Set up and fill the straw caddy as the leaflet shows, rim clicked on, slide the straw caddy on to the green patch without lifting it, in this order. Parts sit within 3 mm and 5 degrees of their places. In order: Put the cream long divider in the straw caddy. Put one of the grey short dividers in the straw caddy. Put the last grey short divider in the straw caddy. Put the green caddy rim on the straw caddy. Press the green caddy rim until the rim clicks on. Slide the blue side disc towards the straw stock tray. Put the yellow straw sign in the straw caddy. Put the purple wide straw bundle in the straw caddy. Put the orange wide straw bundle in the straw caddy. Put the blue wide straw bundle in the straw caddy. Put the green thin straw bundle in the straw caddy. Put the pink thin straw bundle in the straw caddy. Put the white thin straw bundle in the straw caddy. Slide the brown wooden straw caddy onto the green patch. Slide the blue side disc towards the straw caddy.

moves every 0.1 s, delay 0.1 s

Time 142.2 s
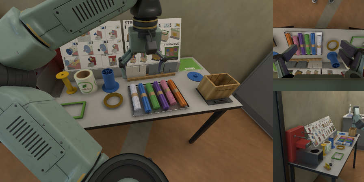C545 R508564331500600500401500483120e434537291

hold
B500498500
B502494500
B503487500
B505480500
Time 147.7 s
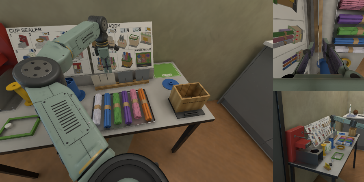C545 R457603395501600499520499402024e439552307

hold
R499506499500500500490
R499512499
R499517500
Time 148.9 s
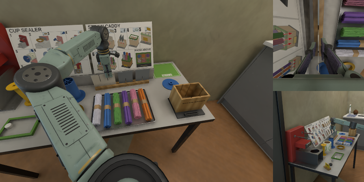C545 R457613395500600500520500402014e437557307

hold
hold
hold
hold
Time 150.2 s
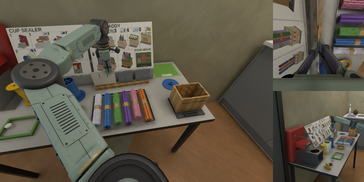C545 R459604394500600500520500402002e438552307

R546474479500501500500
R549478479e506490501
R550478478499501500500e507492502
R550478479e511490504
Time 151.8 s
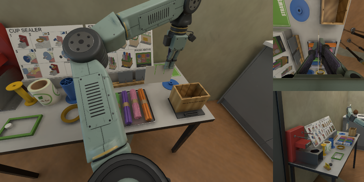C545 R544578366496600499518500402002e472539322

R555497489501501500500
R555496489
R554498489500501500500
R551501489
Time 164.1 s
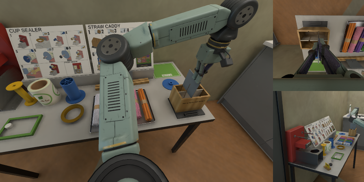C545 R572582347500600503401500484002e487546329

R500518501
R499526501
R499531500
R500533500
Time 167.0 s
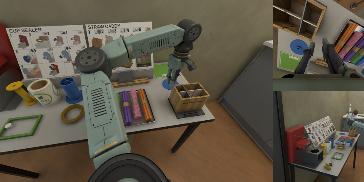C545 R549600363500600500418500443024e468555327

R463500524500480500500
R464500523500481501500
R464500523500481501500
R464500524500480500500
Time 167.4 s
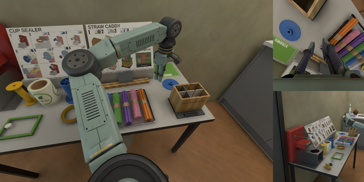C545 R533600373500600500437500423024e460555324

R464500524500480500500
R464500523500480500500
R464500523500481500500
R464501523501481500500
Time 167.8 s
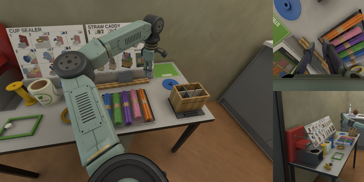C545 R518599382500600500462500408024e455555321

R464501524501480501500
R464500524500480501500
R466500523500481500500
R467502521501482500500
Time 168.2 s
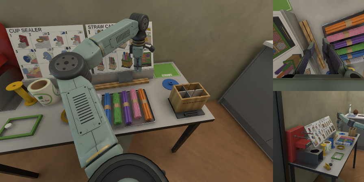C545 R503600392500600499489499401024e453555320

R470504519501483501500
R474505517500484501500
R482507513500486500500
R488509508501490500500
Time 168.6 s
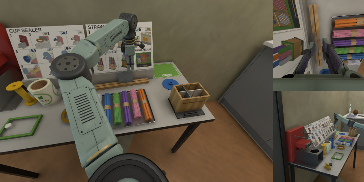C545 R491601400500600499513499401024e453556320

R495507504501495500500
R498503501
hold
hold
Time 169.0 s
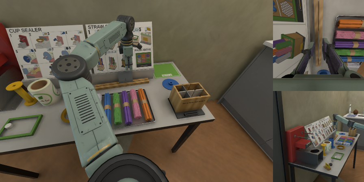C545 R489604402500600500520500402024e452557320

R500507500500500501490
R500515500
R501519500
R500516500
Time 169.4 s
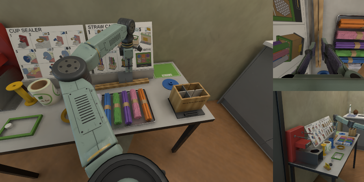C545 R489608402500600500520500402014e452559320

R500510500
hold
hold
R500499500500500500486
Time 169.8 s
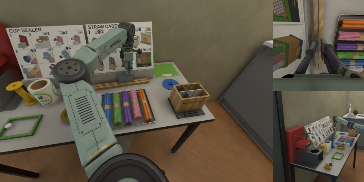C545 R489611402499600500520500402014e451561320

hold
hold
hold
hold
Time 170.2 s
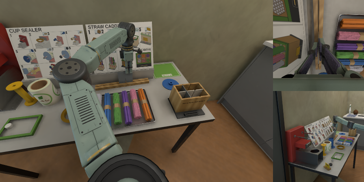C545 R489611402499600500520500402003e451561320

hold
hold
hold
hold
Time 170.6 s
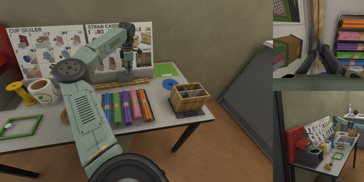C545 R489611402500600500520500402002e451561320

hold
R500488500
R502474498500501500500
R512464491500505500500
R523462483500510501500
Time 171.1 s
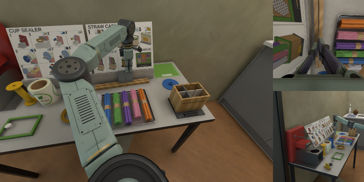C545 R490606401500600500520500402002e452558320

R532466476500515501500
R537471472500518501500
R538475470500519500500
R540476469500519500500
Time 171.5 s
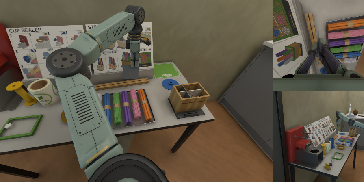C545 R501592392498600501501501400002e453551318

R540477470499519500500
R540479472499519501500
R540483475500519501500
R540486476500519500500
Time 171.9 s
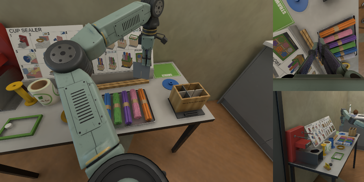C545 R518583380498600502474501404002e457545318

R539490478500519500500
R539492479500520500500
R539494481500519501500
R539495481500519501500
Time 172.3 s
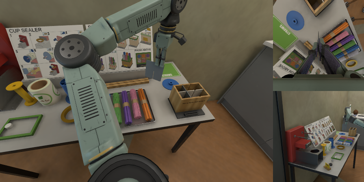C545 R534578371498600503448501415002e464543320

R539496482500519501500
R538496483501519500500
R538496483501519500500
R538497482500520500500
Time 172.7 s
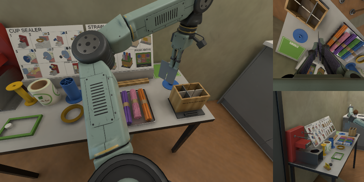C545 R550576363497600504427501432002e474542324

R538497483500519501500
R538497483500519500500
R538497483501519500500
R537498483501518500500
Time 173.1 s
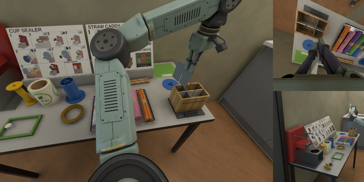C545 R566574356498600505411500455002e486542326

R534501485501517500500
R531505486500515500500
R522511490500511500500
R514514494500507500500
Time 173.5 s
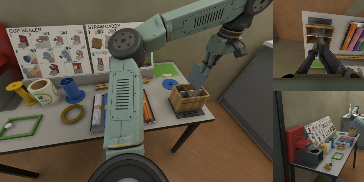C545 R580575349499600507402500478002e497542328

R505510498
hold
hold
hold
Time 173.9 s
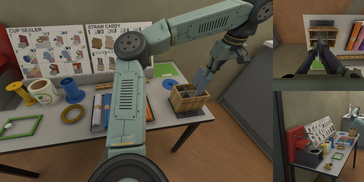C545 R584579348499600507401500484002e499544329

R500503500
R500505499
R500507499
R500506500
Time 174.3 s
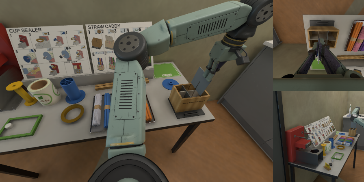C545 R584580348499600507401500484002e499544329

R500505500
R500502499498500500500
R500501501497500499500
R500501503496500499500
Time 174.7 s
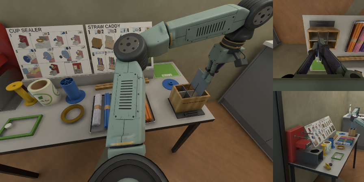C545 R584582348499600506401500484002e499545329

R500504503496500499500
R500509502496500500500
R500518501
R500526501
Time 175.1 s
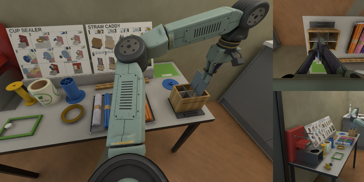C545 R584585349500600501401500484002e499548330

R500531500
R499534500
R500534500
R500532501
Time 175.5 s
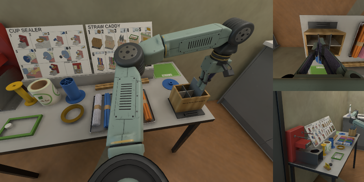C545 R584598349500600500401500484002e497553332

R500525501
R499518500
R500512500
R500510500
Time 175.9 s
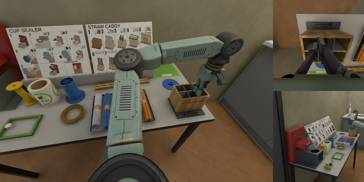C545 R584607349500600500401500484002e496559334

R500506500
hold
hold
R500500500500500500510
R500500500500500500507
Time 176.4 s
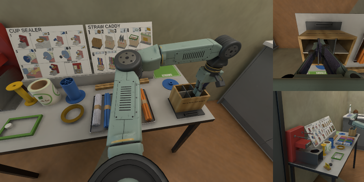C545 R584609349500600500401500484002e495560334

hold
hold
hold
hold
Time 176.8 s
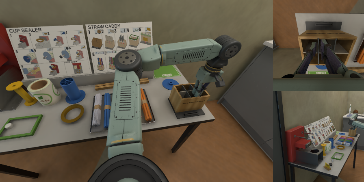C545 R584609349500600500401500484013e495560334

R498488500
R494477499500499500517
R476477495500495500500
R458486491500492500500
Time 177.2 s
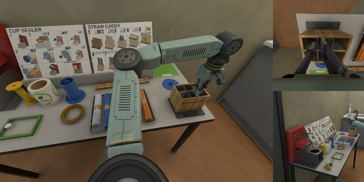C545 R583605349500600500401500483014e495558334

R447496490500490500500
R444502489499490500500
R443505489499489500500e444500483
R443506489499489500500e445500479
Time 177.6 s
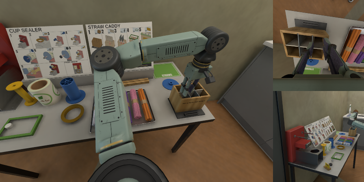C545 R563602345500600501404500471030e475556330

R444506489499490501500
R444507489499490501500
R444506489500489501500
R443506489500489500500
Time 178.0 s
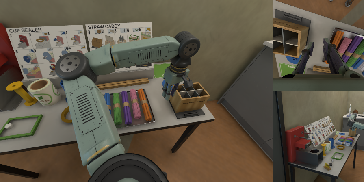C545 R540604341500600501410501457030e453557320

R444506489499490500500
R444507489499490501500
R445506489499490501500
R444506489499489501500
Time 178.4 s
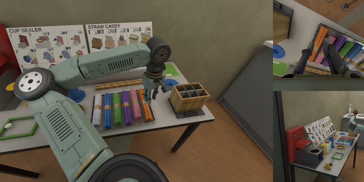C545 R517607336500600501417501444030e433560305

R444506489499489500500e466496444
R445506489499490500500e471493442
R445505489500490501500
R444506490500489501500
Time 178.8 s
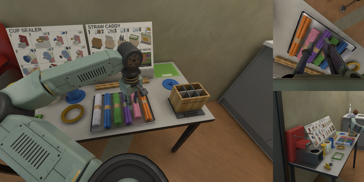C545 R494609332501600500427501432030e419561283

R445506490500489501500
R444506489499489500500e487511449
R445506489499490500500e493495446
R445506489500490501500e497492448
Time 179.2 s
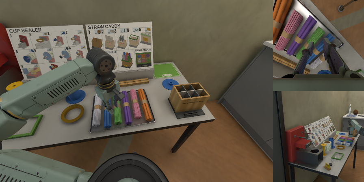C545 R471612327501600500438501422030e411566261

R445505489500490501500
R445506489500490501500
R444506490500489501500
R445506489500489501500
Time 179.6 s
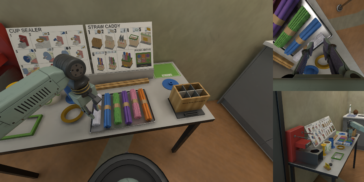C545 R448614323501600500450501413030e410566241

R445506489500490501500
R445506489500490501500
R445506490500489500500
R444506490500489500500
